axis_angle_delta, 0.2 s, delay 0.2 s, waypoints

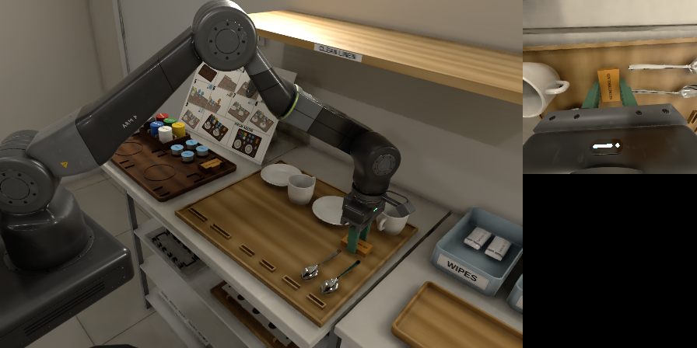R 535 -456 883, 0 0 -100, -100 3 0, 34. Base. Camera -119 -700 1459, 66 54 -52, 65 -76 4

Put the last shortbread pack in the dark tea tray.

position: 0.1 2.4 3.1; rotation: -0.03 -0.03 1.00 6.6; gripper: 2.8
base: 0.0 0.0 0.0
